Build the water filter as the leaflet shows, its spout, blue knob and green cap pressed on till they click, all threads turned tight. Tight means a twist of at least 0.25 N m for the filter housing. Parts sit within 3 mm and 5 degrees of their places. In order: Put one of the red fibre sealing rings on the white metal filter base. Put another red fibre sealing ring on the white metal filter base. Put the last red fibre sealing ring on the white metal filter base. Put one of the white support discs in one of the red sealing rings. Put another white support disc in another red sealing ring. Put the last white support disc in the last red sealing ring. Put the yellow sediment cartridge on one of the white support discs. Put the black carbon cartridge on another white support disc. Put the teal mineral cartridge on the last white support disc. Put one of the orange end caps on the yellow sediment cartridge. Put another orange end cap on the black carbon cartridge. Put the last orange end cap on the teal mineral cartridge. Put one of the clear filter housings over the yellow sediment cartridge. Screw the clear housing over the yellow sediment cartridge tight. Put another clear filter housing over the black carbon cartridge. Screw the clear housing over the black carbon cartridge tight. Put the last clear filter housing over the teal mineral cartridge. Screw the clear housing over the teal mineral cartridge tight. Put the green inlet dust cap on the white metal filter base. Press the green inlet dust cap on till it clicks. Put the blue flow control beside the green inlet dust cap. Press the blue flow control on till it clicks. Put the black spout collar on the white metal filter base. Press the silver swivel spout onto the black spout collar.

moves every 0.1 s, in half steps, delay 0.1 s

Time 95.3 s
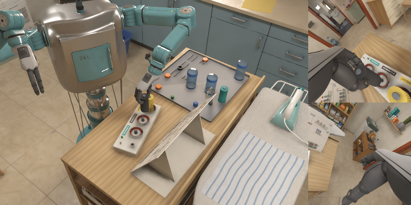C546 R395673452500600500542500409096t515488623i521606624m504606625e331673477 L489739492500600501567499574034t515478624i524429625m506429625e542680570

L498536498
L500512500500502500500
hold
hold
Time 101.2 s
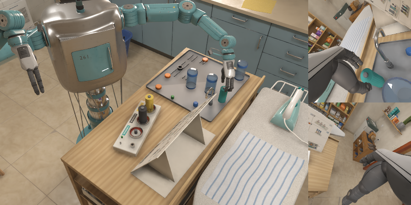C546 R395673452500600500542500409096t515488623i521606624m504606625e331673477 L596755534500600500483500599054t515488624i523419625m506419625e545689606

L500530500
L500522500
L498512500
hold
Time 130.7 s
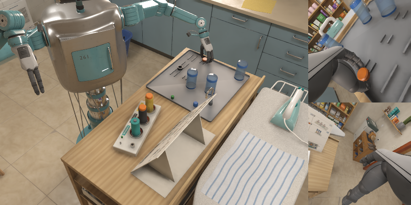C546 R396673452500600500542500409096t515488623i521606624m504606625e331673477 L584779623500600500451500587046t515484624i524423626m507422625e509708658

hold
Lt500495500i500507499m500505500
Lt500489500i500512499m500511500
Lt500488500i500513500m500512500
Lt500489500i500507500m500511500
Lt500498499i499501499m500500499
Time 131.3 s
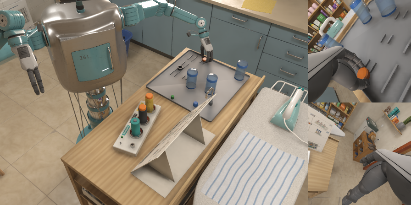C546 R396673452500600500542500409096t515488623i521606624m504606625e330673477 L584779623500600500450500587031t515476624i524430626m507430626e509708658

L498502502500500502500t501490497i499504498m499503497
Lt502483495i499508497m499506496
Lt502483495i499510498m499508497
L500492500t502482495i499511497m500510497
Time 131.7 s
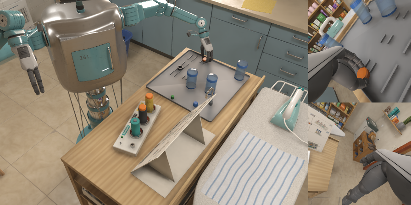C546 R396673452500600500542500409096t515488623i521606624m504606625e331673477 L584779623500600500450500587029t515475624i524430625m506431625e509708657

L500476500500502500500i499511498
L497454495500506500500t501486497i499509498m500508498
L490430486500512500500t501489498i499507499m500507499
L479418470500518500500
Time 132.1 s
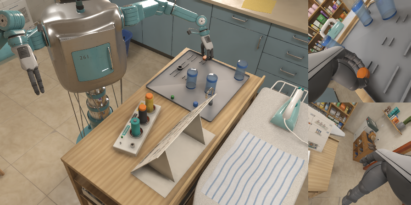C546 R396673452500600500542500409096t515488623i521606624m504606625e331673477 L584774623500600500452500588028t515475624i524432625m506431625e508705658

L468418452500522500500t501487497m500507498
L457428435500522500500t501484496i499508498m500507497
L448440426500522500500t501482495m500508497
L444454419500522502500t501481495i498509498
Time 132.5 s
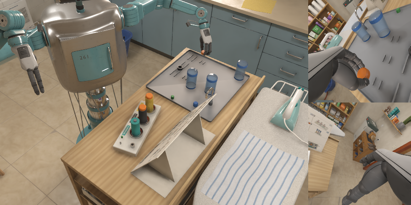C546 R395673452500600500542500409096t515488623i521606624m504606625e331673477 L577757613500600500465500594029t515476624i524432625m506432625e506697661

L442466414498522502500
L441474412498522500500t502482495m500509497
L439480412500522500500
L437486409500522502500t501488497i499506498m500506498e523494488
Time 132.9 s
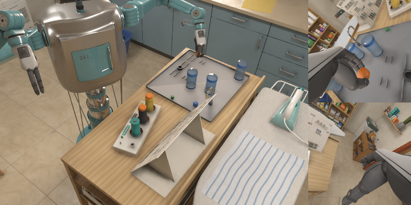C546 R396673452500600500542500409096t515488623i521606624m504606625e331673477 L565749596500600500480500598028t515475624i524432626m506432625e506693662

L439488408498520502500
L439488410498520500500
L439490410500522500500
L437490409500522502500
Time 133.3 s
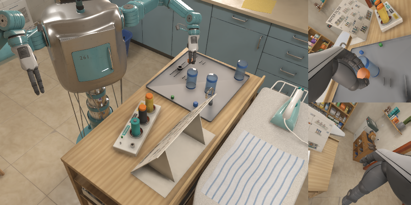C546 R396673452500600500542500409096t515488623i521606624m504606625e331673477 L552747577500600500495500600029t515476624i524432625m507432625e512691658

L439490410500522502500e555500455
L439490410500522500500
L439488410498522500500
L437490409498522500500
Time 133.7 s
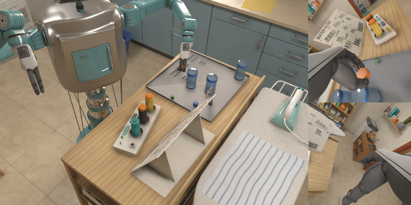C546 R396673452500600500542500409096t515488623i521606624m504606625e330673477 L539744558500600501512499599029t515476624i524432625m507432625e524689649

L437490409498522500500
L437490409500522502500
L439488410500520502500
L439488410500520500500
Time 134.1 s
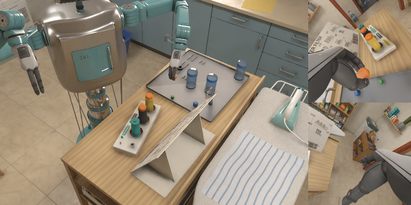C546 R396673452500600500542500409096t515488623i521606624m504606625e330673477 L526742538500600500527500596029t515476624i524432625m507432625e537688632

L437490409498522500500
L439490410498522500500
L439490410500522500500
L439488410500522500500e510490380
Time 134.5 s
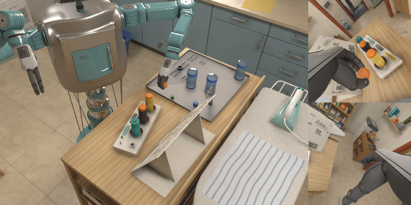C546 R396673452500600500542500409096t515488623i521606624m504606625e330673477 L513740519500600501542500591029t515476624i524432625m507432625e545688609

L437488409498522502500e499486382
L437488409498520500500
L437490411500520500500
L439490412498522500500t502485497i499507499
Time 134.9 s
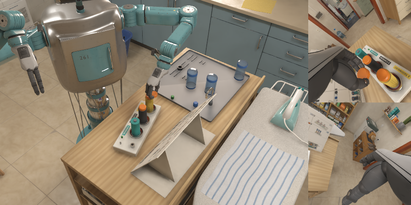C546 R396673452500600500542500409096t515488623i521606624m504606625e331673477 L500738500500600501556499583029t515476624i524432625m507432625e545686584

L439494410498522502500t502483495i499508498m499507497
L439504412498522500500t502481495i499509498m499508497
L440520414498520500500m500509497e450510406
L453536433500518500500
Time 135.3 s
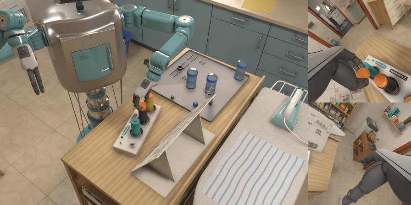C546 R396673452500600500542500409096t515488623i521606624m504606625e331673477 L487737481500600501568500573028t515475624i524432625m506431625e538687561

L473550460500514500500
L491542484498508500500
L499522496t501485496i499508498m500507498
Lt501488497i499506498m500506498
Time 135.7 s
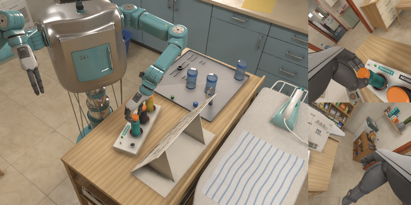C546 R396673452500600500542500409096t515488623i521606624m504606625e331673477 L480745471500600501576499565028t515475624i524432625m507431625e530691549

hold
hold
L502504500500500502500
L502506500
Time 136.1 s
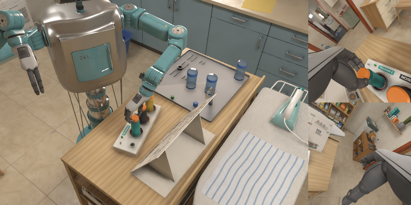C546 R395673452500600500542500409096t515488623i521606624m504606625e331673477 L480746471500600500576500565029t515475624i524432625m507431625e530692549

L500508500500500502500
L500510500
L500510500
L500510500
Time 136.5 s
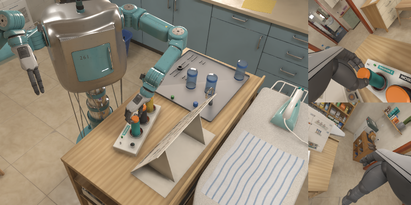C546 R395673452500600500542500409096t515488623i521606624m504606625e331673477 L480748471499600500576501565029t515475624i524432625m507431625e531693549

Lt501487497i499507499
Lt501485497i499508499m500507498
Lt501483495i499509498m500508497
Lt501482495
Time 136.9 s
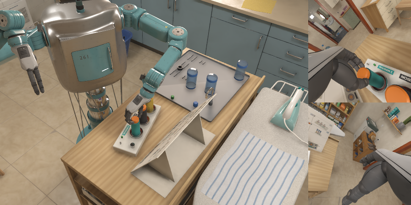C546 R395673452500600500542500409096t515488623i521606624m504606625e331673477 L480748471499600500576501565029t515475624i524432625m507431625e530694549

hold
Lt503472491i498513496m499513496
Lt503467488i497516495m499516495
L502506500t504466487i497518495m499517494
L502512502i497518494
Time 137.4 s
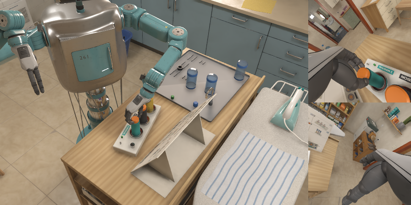C546 R395673452500600500542500409096t515488623i521606624m504606625e331673477 L480748471499600500576501565027t515475624i524433625m506432625e530694549

L502518502t504466486
L503524505500500500500
L503526505
L503532505
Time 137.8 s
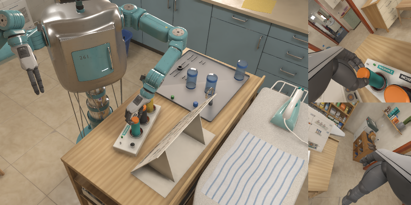C546 R395673452500600500542500409096t515488623i521606624m504606625e331673477 L480749471498600498575503566027t515474624i524433625m506432625e531694550

L505534505
hold
L505532507
hold
hold
